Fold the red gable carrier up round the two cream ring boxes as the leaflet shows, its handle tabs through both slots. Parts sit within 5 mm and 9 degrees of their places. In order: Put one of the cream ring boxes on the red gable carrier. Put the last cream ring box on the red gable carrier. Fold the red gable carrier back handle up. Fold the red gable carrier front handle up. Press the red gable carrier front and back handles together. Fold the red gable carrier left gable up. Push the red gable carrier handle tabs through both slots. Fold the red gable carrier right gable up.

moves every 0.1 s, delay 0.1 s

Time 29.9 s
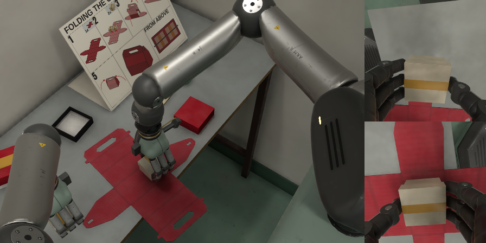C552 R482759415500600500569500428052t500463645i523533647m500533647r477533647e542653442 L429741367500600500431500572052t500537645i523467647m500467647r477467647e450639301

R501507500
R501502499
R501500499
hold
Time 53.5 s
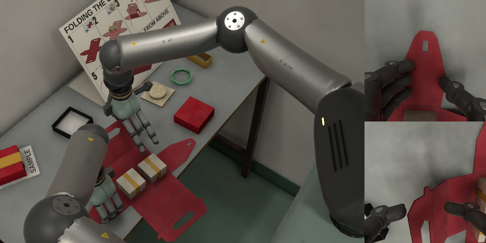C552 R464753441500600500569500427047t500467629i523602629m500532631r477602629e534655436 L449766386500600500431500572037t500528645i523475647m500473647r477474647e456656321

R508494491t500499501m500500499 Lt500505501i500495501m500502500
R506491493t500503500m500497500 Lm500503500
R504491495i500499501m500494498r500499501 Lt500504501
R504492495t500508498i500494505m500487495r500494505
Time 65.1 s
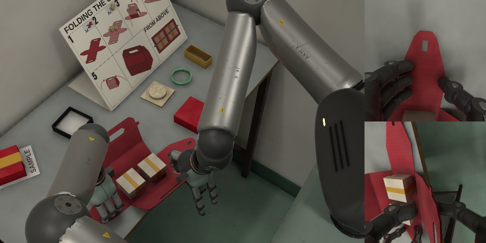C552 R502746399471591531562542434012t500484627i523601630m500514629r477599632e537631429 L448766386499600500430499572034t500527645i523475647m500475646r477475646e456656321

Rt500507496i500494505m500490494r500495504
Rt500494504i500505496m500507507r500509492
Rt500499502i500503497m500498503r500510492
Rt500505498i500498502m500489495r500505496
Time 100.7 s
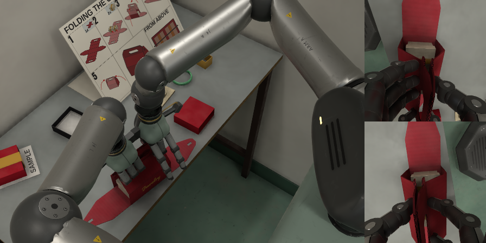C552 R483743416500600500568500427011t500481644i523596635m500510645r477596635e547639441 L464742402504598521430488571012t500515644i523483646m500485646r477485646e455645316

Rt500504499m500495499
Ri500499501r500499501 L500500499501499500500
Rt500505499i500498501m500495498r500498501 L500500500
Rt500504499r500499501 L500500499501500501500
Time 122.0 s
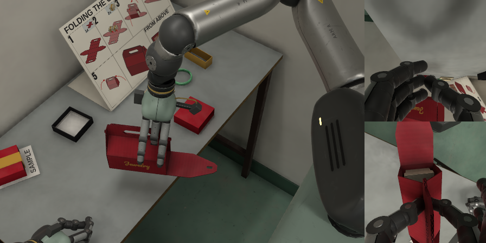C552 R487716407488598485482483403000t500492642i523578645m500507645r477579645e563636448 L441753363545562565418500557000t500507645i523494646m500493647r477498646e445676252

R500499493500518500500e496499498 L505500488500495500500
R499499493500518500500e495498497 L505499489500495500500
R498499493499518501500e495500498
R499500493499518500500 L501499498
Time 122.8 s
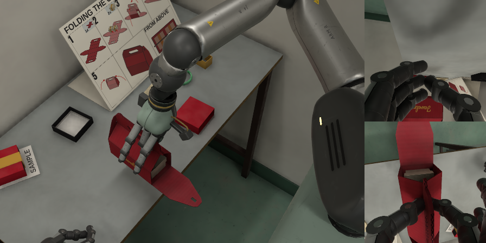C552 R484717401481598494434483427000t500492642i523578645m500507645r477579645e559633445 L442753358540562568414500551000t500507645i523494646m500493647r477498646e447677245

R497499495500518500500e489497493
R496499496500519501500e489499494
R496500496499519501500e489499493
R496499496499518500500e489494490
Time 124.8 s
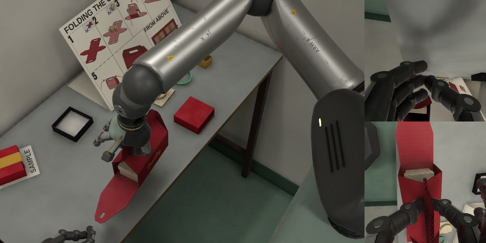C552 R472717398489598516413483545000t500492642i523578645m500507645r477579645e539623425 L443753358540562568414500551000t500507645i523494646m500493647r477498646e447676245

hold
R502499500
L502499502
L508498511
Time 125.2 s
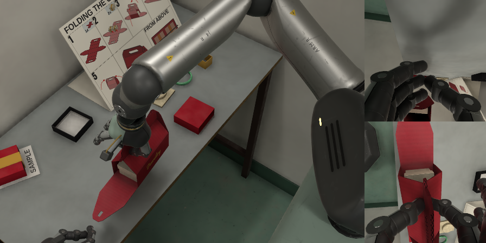C552 R472717399488598516413482546000t500492642i523578645m500507645r477579645e539623425 L443753358540562568414500551000t500507645i523494646m500493647r477498646e447676245

L514496519
R502502501 L513496518
R502505501 L508497511e497498509
R501510500 L504497505
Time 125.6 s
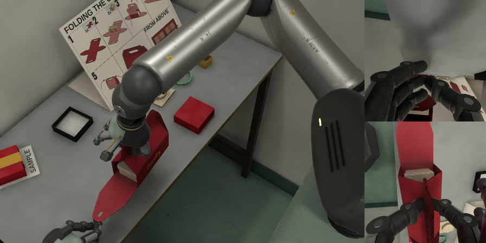C552 R472718399488598517413482546000t500492642i523578645m500507645r477579645e539624425 L447752365540562568414500551000t500507645i523494646m500493647r477498646e446677249

R501513499 L502498501
R501515499
R502515500 L502500501
R502515501 L503500503
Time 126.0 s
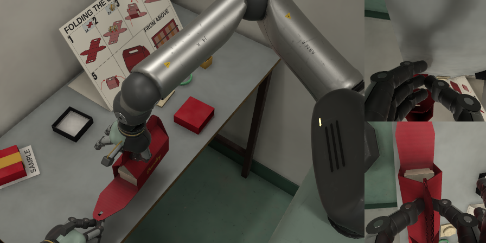C552 R472724398489598516413482546000t500492642i523578645m500507645r477579645e537627426 L447752365540562568414500551000t500507645i523494646m500493647r477498646e445676249

R502515501 L504500504
R502516500 L504500505
R501516500500500500500 L505500506
R501515500 L506501507
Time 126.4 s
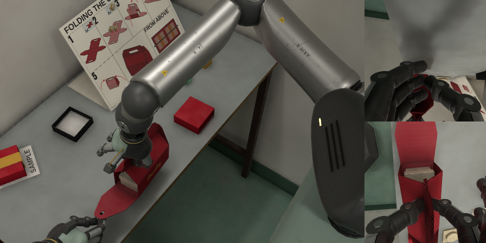C552 R472731399489598517413482546000t500492642i523578645m500507645r477579645e535632427 L448753367540562568414500551000t500507645i523494646m500493647r477498646e445677251

R501515500e495515504 L506503508
R502515500 L507505510
R502515501 L508505511
R502510500 L509502512
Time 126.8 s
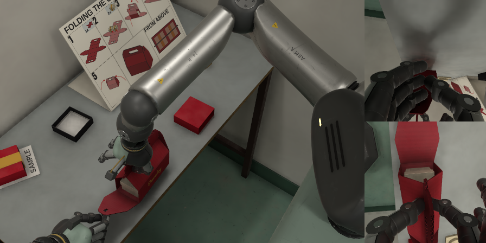C552 R472738399489598516413482546000t500492642i523578645m500507645r477579645e533637428 L451755371540562568414500551000t500507645i523494646m500493647r477498646e444679254

R501505500t500519489m500469480 L508499512
R502503500 L508499512
R502503500 L509499512
R502504500 L509499512
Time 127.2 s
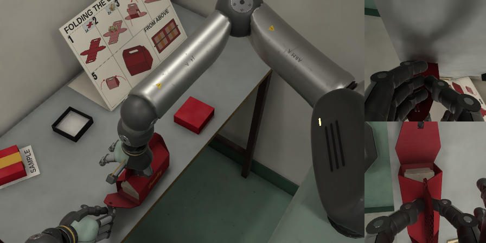C552 R472741399489598516413482546000t500492642i523578645m500507644r477579645e532638428 L453755376540562568414500551000t500507645i523494646m500493647r477498646e444680257

R501504500499500500500 L509500512
R501504500498500501500 L508500512
R501503501498500502500 L507498511
R502501501497500502500 L506497509
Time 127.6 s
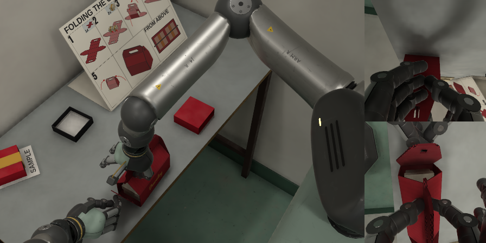C552 R472743399488598515413482546000t500492642i523578645m500507644r477579645e533640430 L457755382540562568414500551000t500507645i523494646m500493647r477498646e443681263

R503500500497500502500 L505498507
R502500500497500502500 L505498506
R502500501497500501500 L505497506
L505497506
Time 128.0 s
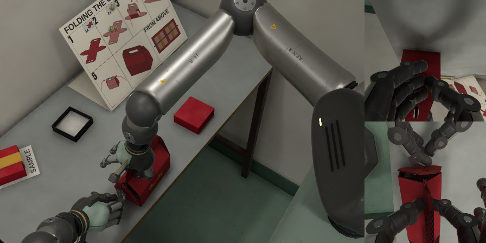C552 R472743399485598510414482547000t500492642i523578645m500507644r477579645e536641433 L459754385540562568414500551000t500507645i523494646m500493647r477498646e443681265

L505498506
R501500500 L505498506
R501500500500500501500 L504498506
L503499504
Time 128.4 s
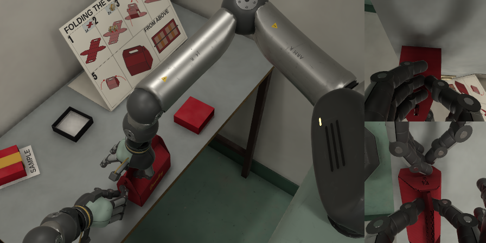C552 R472743399485598509414483547000t500492642i523578645m500507644r477579645e536641433 L460754387540562568414500551000t500507645i523494646m500493647r477498645e443682266

L502498501
L498498495
L494499488
L490500481e501494487
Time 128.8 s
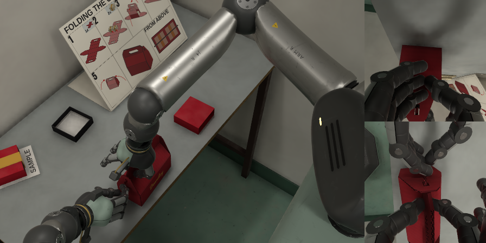C552 R472743399485598509414482547000t500492642i523578645m500507645r477579645e536641433 L460754386540562568414500551000t500507645i523494646m500493647r477498645e443681265

L489499479
L494499486
hold
L501499500
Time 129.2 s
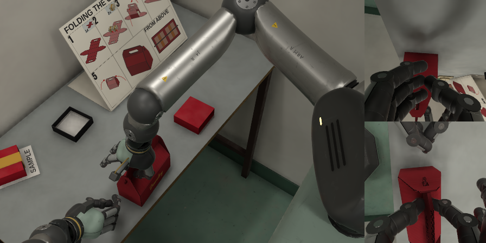C552 R472743399485598509414482547000t500492642i523578645m500507645r477579645e536641433 L456754379540562568414500551000t500507645i523494646m500493647r477498645e443680260

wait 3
Rt500510495m500483492
Rt500499500m500499500
Rm500501500
hold
Rt500500499
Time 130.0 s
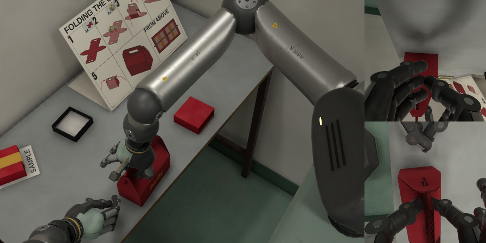C552 R472743399485598509414482547002t500490642i523578645m500509645r477579645e536641433 L456754379540562568414500551000t500507645i523494646m500493647r477498645e443680260

R501500500t500499500m500500499
Rt500495500i500502499m500505500r500502499
Rt500487502i500513493m500512501r500512493
Rt500482502i500514492m500515501r500517490
Rt500488502i500514492m500511501r500516489
Ri500512491r500511492
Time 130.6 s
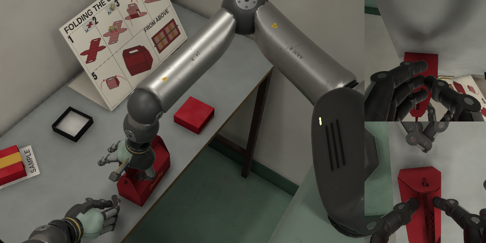C552 R472743399485598509414482547026t500477644i523589639m500521646r477592638e536641433 L456754379540562568414500551000t500507645i523494646m500493647r477498645e443679260

Ri500510492r500508494
R502495500i500507494 L499496497t500500499i500498500m500500499r500497501
R502488500i500505496r500502498 L495490491t500510500i500490501m500491500r500488502
R501480500t500496500m500504500r500502498 L492486487t500520501i500482501m500486500r500484501
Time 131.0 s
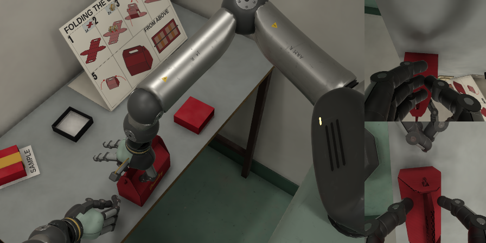C552 R472742399485598509414482547033t500474645i523601630m500525646r477601631e537640433 L455753378540562568414500551000t500508644i523493646m500492647r477497646e444678258

R501473499t500492500m500508500 L491485486t500522501i500482501m500479500r500480500
R501467500t500489500m500510500e507481496 L491485486t500516500i500487500m500485500r500483500
R502463500t500489500m500510500 L491485487
R502462500r500503497 L492485487
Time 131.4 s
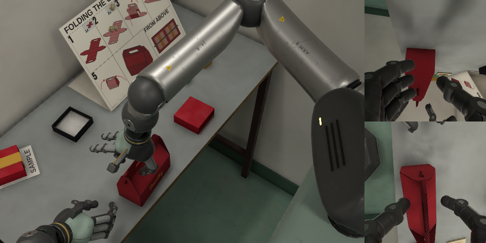C552 R472732399484598509414482547046t500468645i523603629m500531646r477600631e539635433 L451747373540562568414500551035t500527645i523475647m500474647r477478647e444676254

R502462500 L492485487t500501500
R501470500t500498500 L494489490t500499500m500500499
R501485500 L497494495t500499500
hold
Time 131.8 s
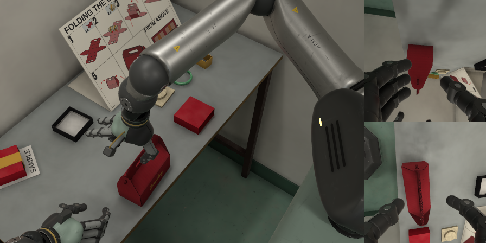C552 R472716398484598509414482547059t500461645i523603629m500538646r477600631e543627431 L447741367540562568414500551041t500530645i523472647m500472647r477472647e445673249

hold
hold
hold
hold
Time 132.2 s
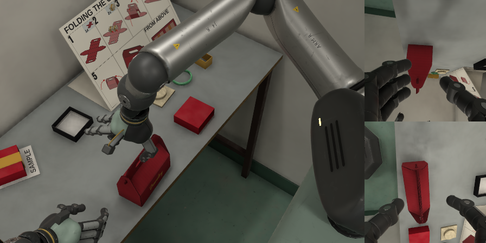C552 R472716399485598509414482547059t500461645i523603629m500538646r477600631e543627431 L447741367540562568414500551040t500530645i523472647m500472646r477472647e445673249

L502499500
L502499501
L502499501
hold
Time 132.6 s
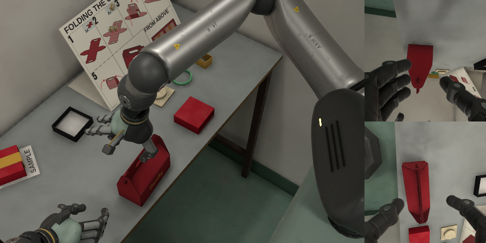C552 R472716399485598509414482547059t500461645i523603629m500538646r477600631e543627431 L447741367540562568414500551040t500530645i523472647m500472646r477472647e445673249

hold
hold
hold
hold
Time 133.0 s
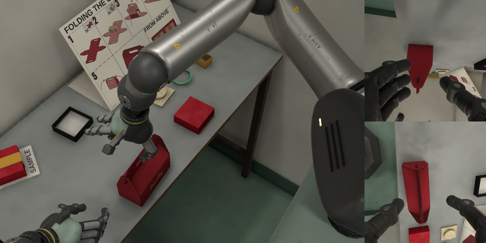C552 R472716399485598509414482547059t500461645i523603629m500538646r477600631e543627431 L447741367540562568414500551040t500530645i523472647m500472646r477472647e445673249

hold
hold
hold
hold
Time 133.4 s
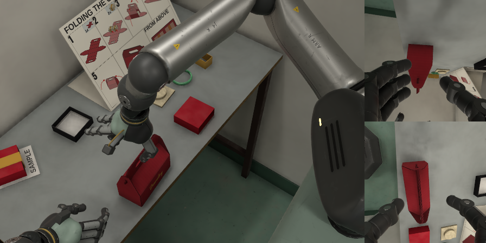C552 R472716399485598509414482547059t500461645i523603629m500538646r477600631e543627431 L447741367540562568414500551040t500530645i523472647m500472646r477472647e445673249

done
